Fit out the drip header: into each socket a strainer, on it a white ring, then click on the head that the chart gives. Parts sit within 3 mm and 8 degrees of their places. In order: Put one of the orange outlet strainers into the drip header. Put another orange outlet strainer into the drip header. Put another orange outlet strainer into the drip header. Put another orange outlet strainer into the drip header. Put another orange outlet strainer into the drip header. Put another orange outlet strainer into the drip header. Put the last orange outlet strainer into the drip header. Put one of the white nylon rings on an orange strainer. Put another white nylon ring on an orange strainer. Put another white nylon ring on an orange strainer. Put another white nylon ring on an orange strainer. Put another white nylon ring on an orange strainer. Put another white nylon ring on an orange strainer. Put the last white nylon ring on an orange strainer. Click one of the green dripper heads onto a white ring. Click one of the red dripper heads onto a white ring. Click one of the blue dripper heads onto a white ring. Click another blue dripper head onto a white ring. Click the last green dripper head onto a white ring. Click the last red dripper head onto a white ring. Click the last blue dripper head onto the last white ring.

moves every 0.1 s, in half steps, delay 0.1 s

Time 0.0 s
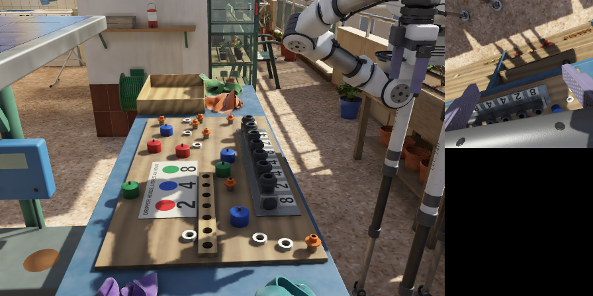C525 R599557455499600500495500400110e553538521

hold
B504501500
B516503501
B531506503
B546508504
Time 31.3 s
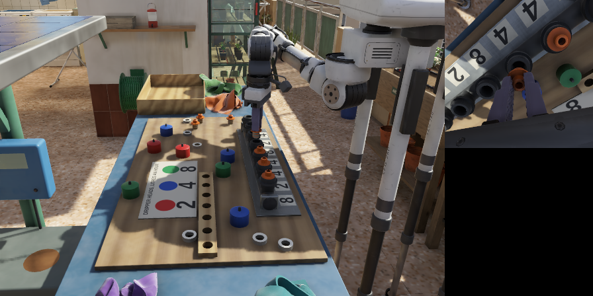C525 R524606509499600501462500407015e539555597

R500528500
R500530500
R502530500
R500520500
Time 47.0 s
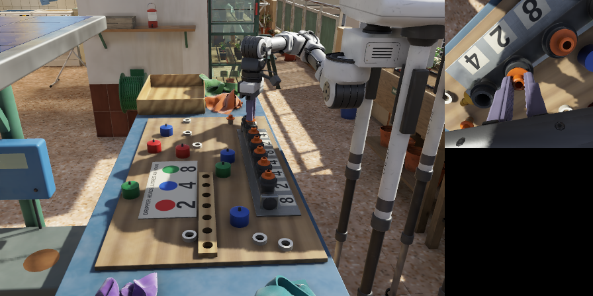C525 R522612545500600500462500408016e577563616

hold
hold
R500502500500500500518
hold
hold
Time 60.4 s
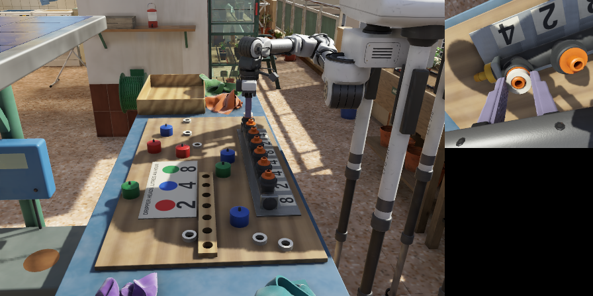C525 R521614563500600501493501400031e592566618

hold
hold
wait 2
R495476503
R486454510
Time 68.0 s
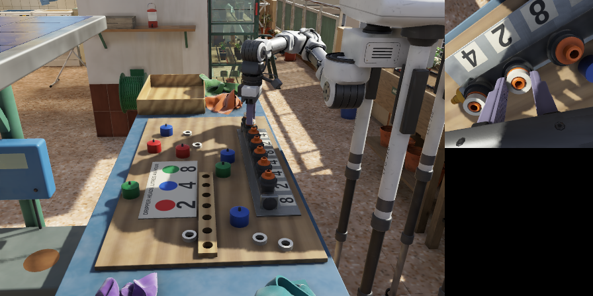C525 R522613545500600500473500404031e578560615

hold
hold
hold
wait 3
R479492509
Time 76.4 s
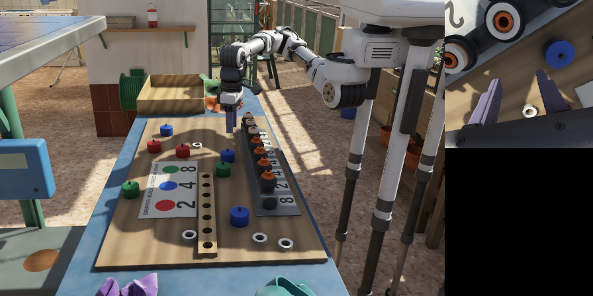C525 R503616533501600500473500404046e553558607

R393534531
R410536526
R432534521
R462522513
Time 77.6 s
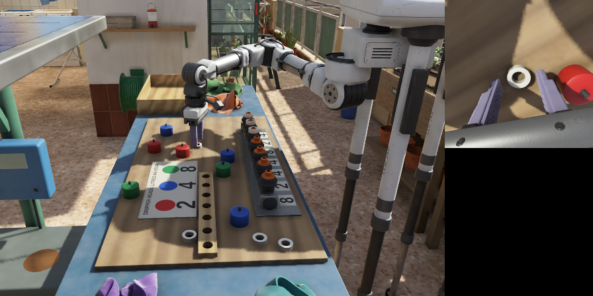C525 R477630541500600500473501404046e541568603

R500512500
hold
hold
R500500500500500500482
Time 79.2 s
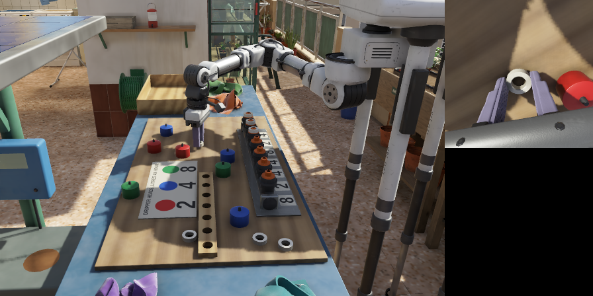C525 R479630540500600501473501404031e542567603

R573452452500496498500
R578454448500494500500
R578456448498492500500
R578456448498490498500
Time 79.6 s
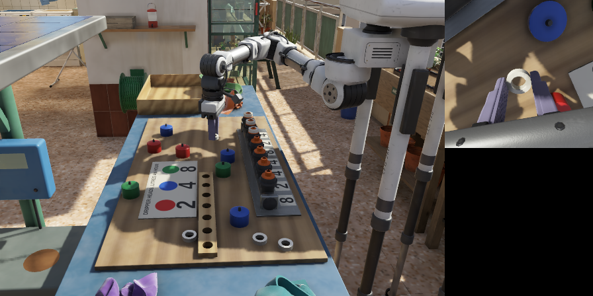C525 R493620530500600501476501403031e544561603

R578456448498490498500
R578456448500490498500
R578460446500492500500
R576466448498492500500e493464479
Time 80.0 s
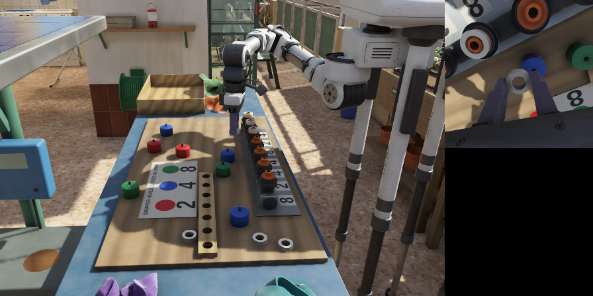C525 R509611519500600501483501402031e545555601

R565484457498494498500e488476482
R549500467e478502485
R527508482e479516491
R509504493
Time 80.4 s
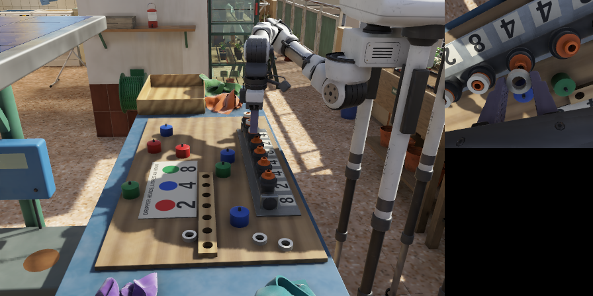C525 R523607510500600501487501401031e542550597

hold
hold
R498508500
R498518502
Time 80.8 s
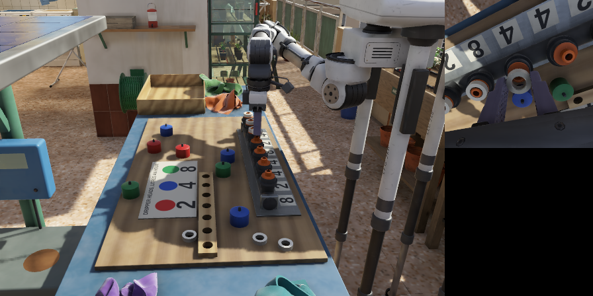C525 R524608509501600501487501401031e541552597

R498522502
R500520500
R500518500
R500516500
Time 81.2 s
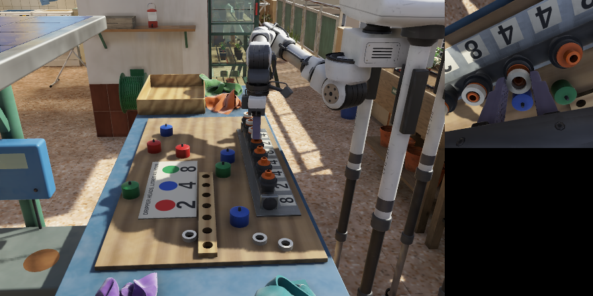C525 R524611509501600500487501401031e540553597

R500510500
hold
hold
R500502500500498500515
hold
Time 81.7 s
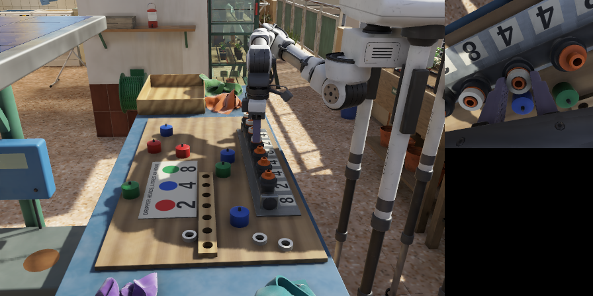C525 R524613509501600501487501401031e540554597

hold
hold
hold
hold
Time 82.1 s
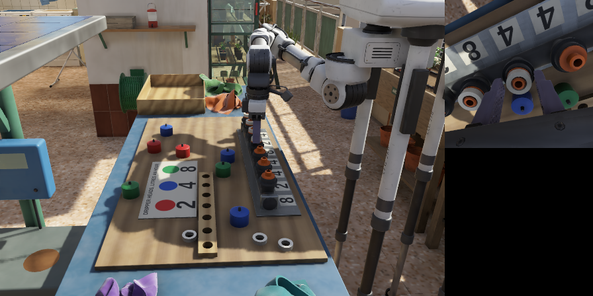C525 R524614509501600501487501401046e540554597

hold
hold
R498470498
R495442491
R479444461
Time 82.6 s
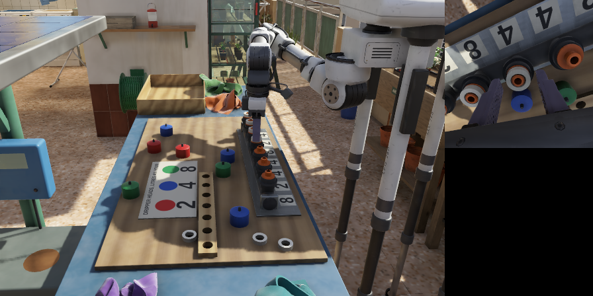C525 R524610509501600500487501401046e540553597

R464468428e427496433
R455496405e406508410
R452516398500498500500
R450524398500496502500
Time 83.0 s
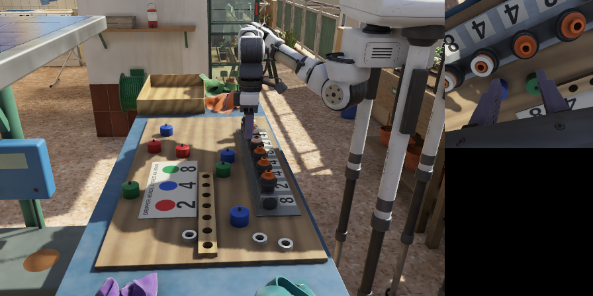C525 R516605494501600501488501401046e528551585

R450526396500496502500
R448528396500494502500
R448528398500494500500
R450526398500494500500
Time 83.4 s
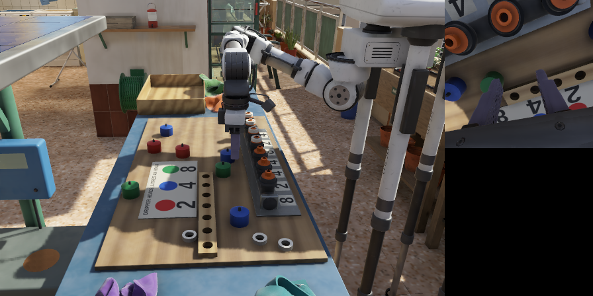C525 R505610473501600501491501400046e514552564

R450526398500494502500
R448526396
R448528396498496502500
R448528398498494502500
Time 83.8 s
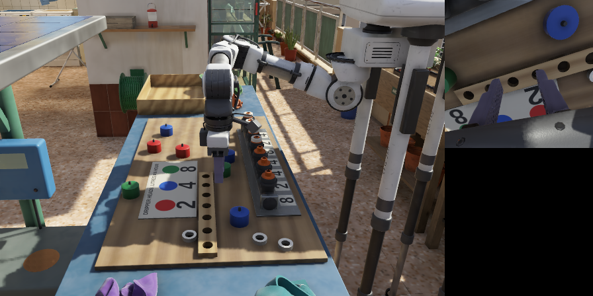C525 R495615451501600501494501400046e506556542

R448528398500494502500
R448526398500496502500
R449528400
R457532417500498502500
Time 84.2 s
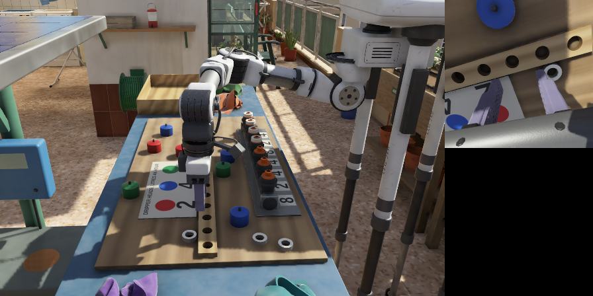C525 R484620430501600501498501400046e504561520

R466534439
R480522469
R491510491
hold
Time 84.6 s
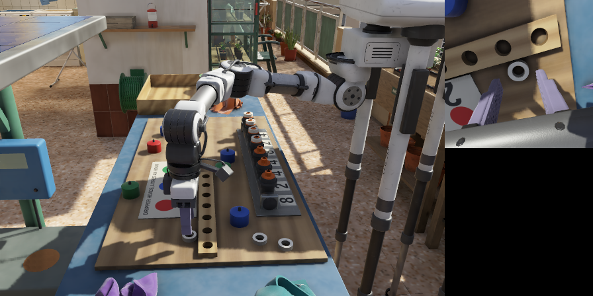C525 R478625419501600501498501400046e506567504

hold
R502518500
R504534501
R504536501
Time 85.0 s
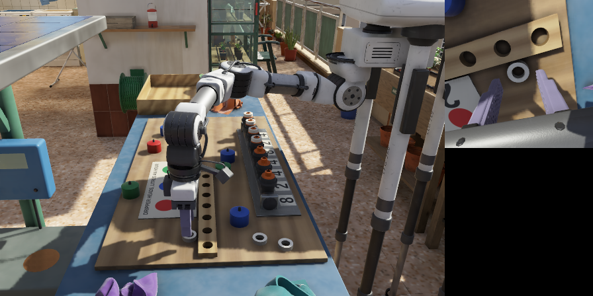C525 R479627420500600501498501400046e505567504

R502524500
R502516500
R500512500
R500508500
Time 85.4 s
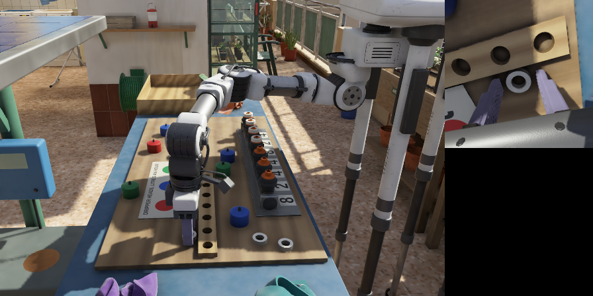C525 R479632420500600501498501400046e505570505

hold
hold
R498500502500498500482
hold
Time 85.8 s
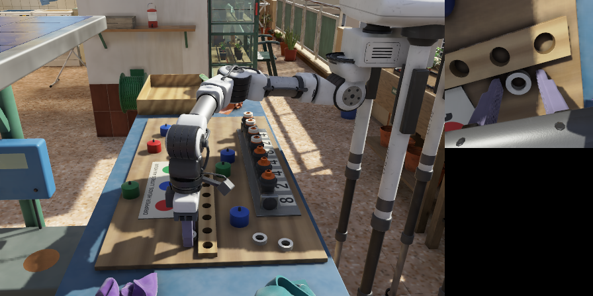C525 R479633420500600501499501400046e505571505

R500500500
hold
hold
hold
R500470502500500500493
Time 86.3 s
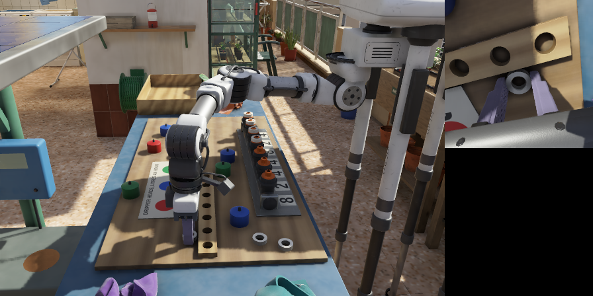C525 R479633420500600501499501400031e505571505

R503442507
R516426527
R533432553
R548450577
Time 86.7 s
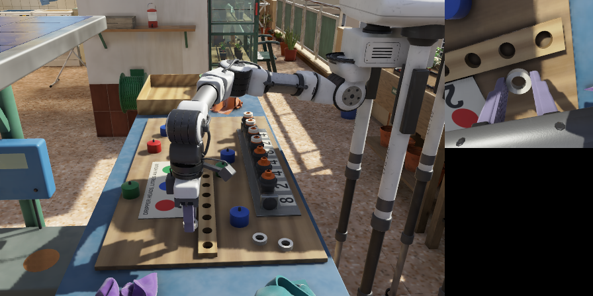C525 R480624422500600501499501400031e505566507

R556468591498502498500
R559478595
R561480596
R561480596
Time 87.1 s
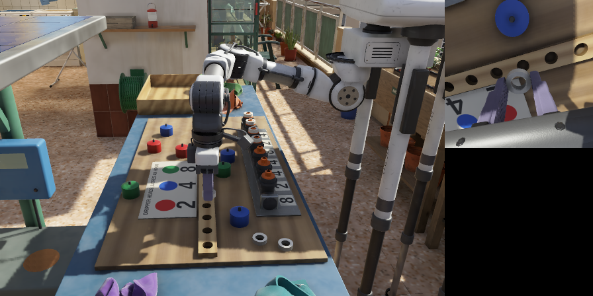C525 R491616439500600500499500400031e504559528

R561480596
R561480596e525476596
R559480597e531476595
R559480597
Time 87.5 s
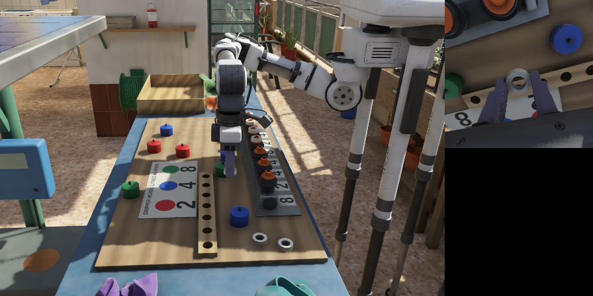C525 R504612459499600500499500400031e508554548

R561480596
R561482596
R560484593
R549494580500500498500
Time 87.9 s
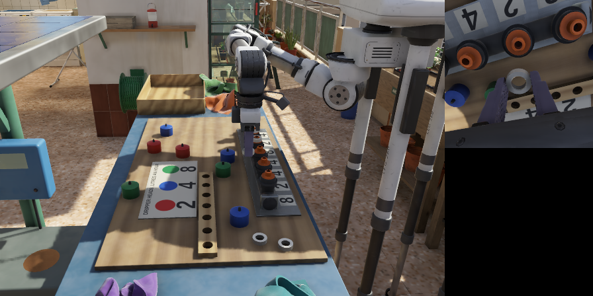C525 R516608478499600500499500400031e516551568

R538504560
R522506533
hold
hold
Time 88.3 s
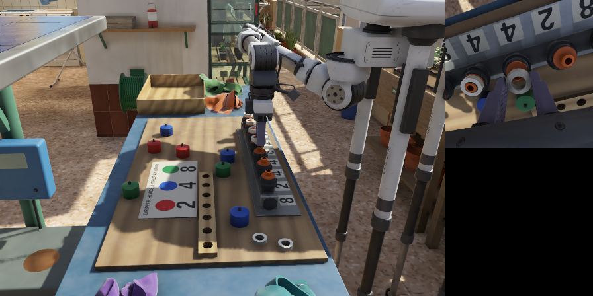C525 R525608491500600501499501400031e523552581

hold
hold
R498510502
R496520501
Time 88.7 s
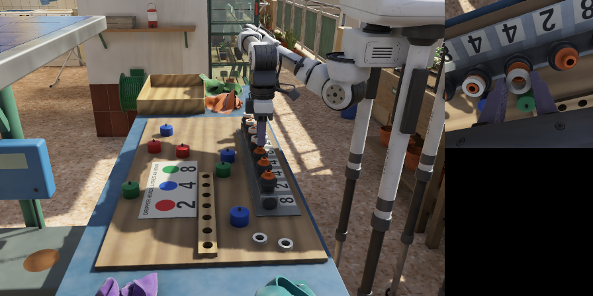C525 R525608491500600501499501400031e523552581

R496524499
R498522500
R500518500
R502516500
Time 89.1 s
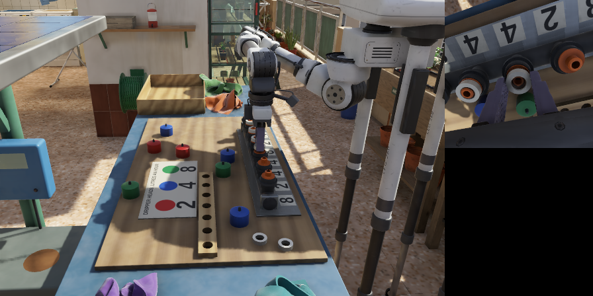C525 R524612491500600501499501400031e523554581

hold
R500504500
hold
hold
R500502500500500500515
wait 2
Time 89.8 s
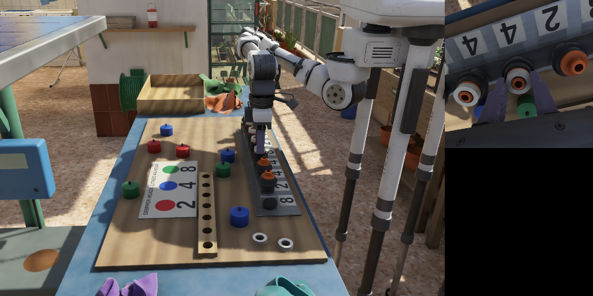C525 R524614491500600501499501400031e522555581

hold
hold
hold
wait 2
R498474498
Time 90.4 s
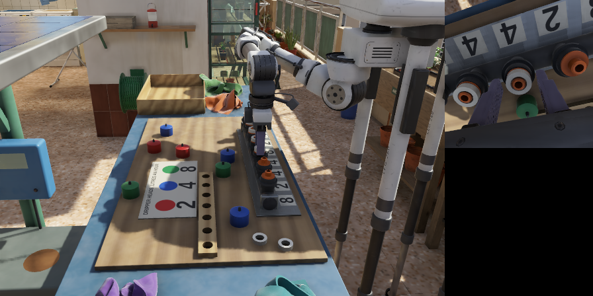C525 R524614491500600501499501400046e522555581

R499446494
R498428473
R495428447e473476446
R493454420e451496416
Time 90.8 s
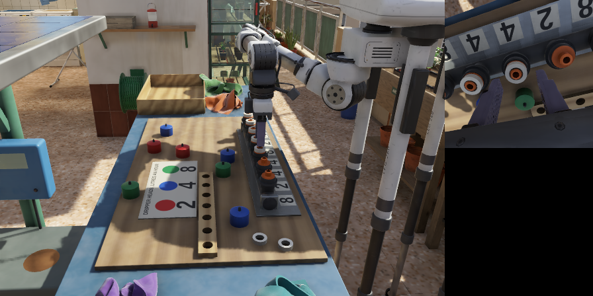C525 R524605489500600501499501400046e522551578

R492488402
R492518396
R492532396
R494540398
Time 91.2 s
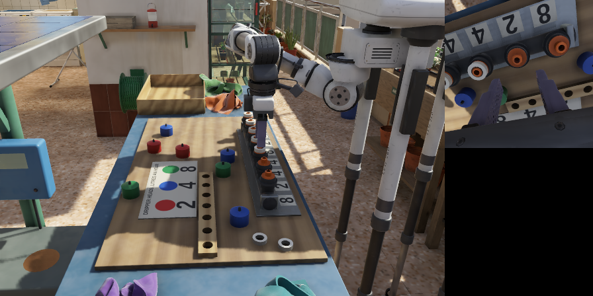C525 R522600471500600501499501400046e513549559

R492540398
R492540398
R492540400
R492542400
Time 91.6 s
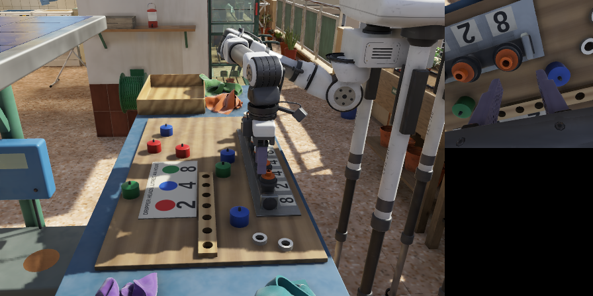C525 R521608450501600501499501400046e507551538

R492542400
R492546400
R493550406
R494552426
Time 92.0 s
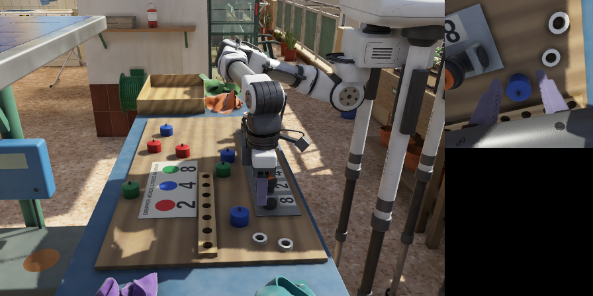C525 R519616429501600501499501400046e506556517

R495548449
R496532473
hold
hold
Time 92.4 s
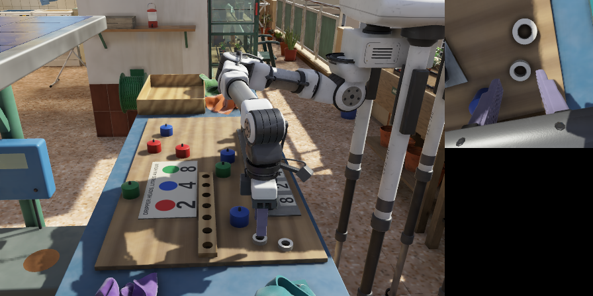C525 R518625417501600501499501400046e506562505

hold
R500518500
R500534500
R500536500
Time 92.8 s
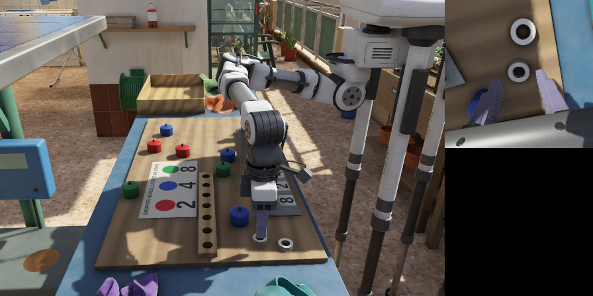C525 R518626417500600500499500400046e506562505

R500526500
R502518500
R500514500
hold
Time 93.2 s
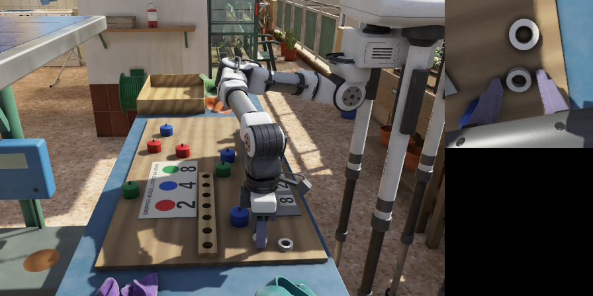C525 R518632417500600500499500400046e506565505

hold
R500498500500500500482
hold
R500500500
hold
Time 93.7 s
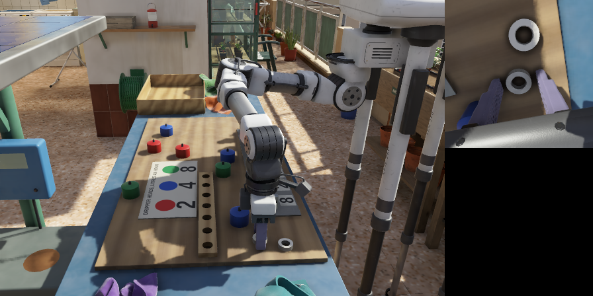C525 R518633417500600500499500400046e506566505

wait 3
R500500500500500500496
hold
hold
R500474502500500500504
R501444508
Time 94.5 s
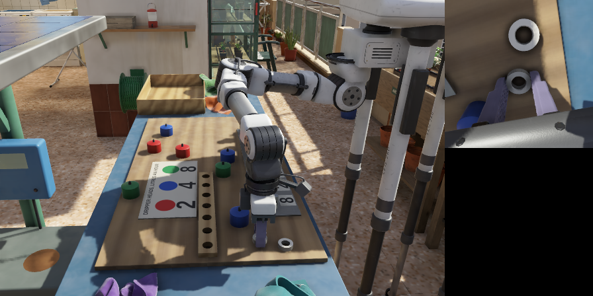C525 R518633417500600500499500400030e506566505

R504422529
R507418553
R507428576
R509444590
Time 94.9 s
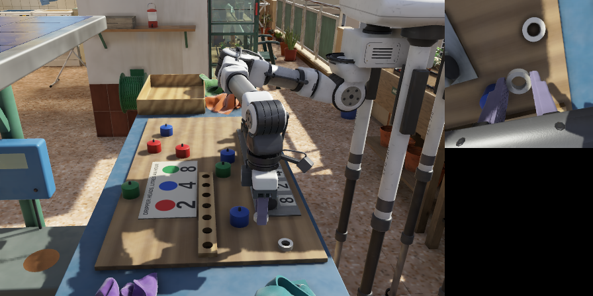C525 R518619423500600500499500400030e506558511

R512460601
R513468605
R513472607
R513476607
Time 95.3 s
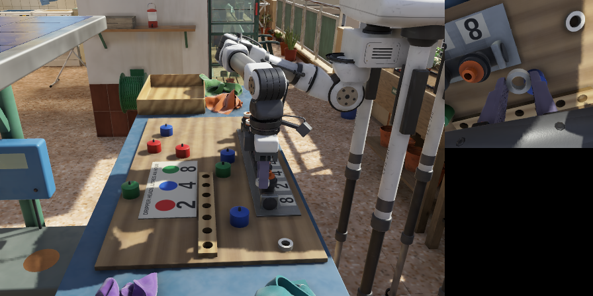C525 R521610443500600500499500400030e506552531

R513480607
R513484605
R510500588
R509514566
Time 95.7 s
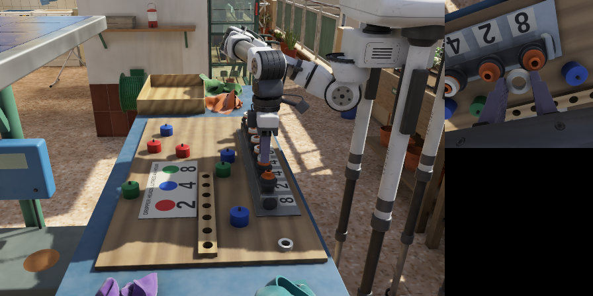C525 R524605465500600500499500400030e510551553

R505514535
hold
hold
hold
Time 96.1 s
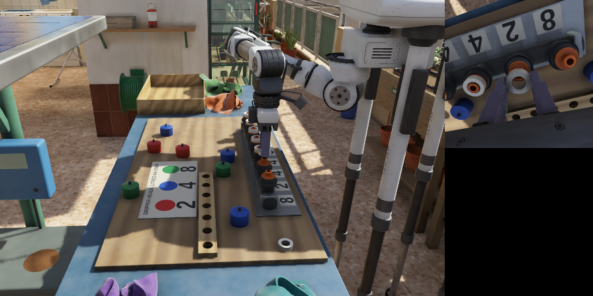C525 R525607473500600501499501400030e513552562

R498510500
R498520502
R500524500e498504500
R500522500e500500502
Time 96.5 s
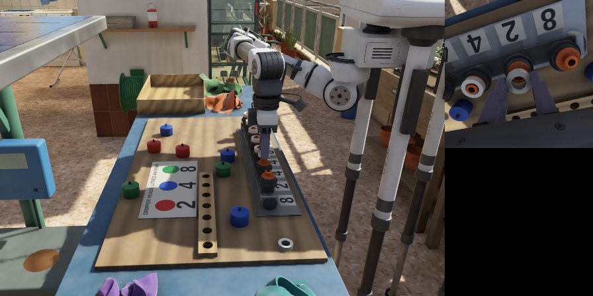C525 R525609473500600501499501400030e512553562

R500518500e498504500
R500516500e498508502
R500510500
hold
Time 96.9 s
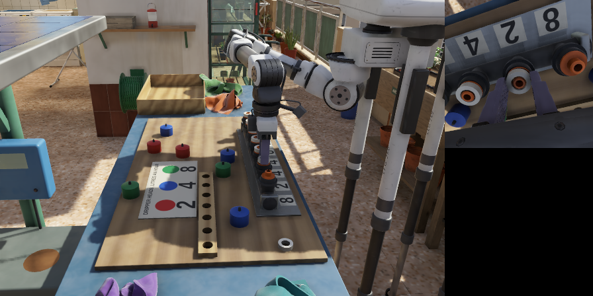C525 R525613473500600501499501400030e512554562

hold
R500502500500500500516
hold
hold
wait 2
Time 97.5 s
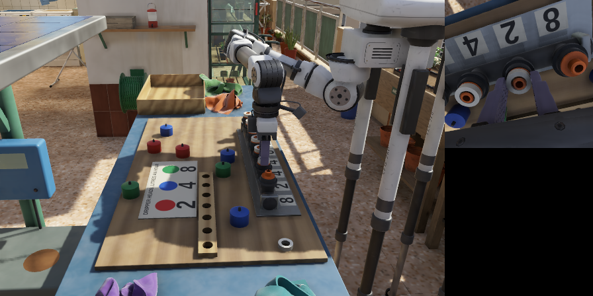C525 R525614474500600501499501400039e512554562

hold
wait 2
R500470498
R500442488
R504446454
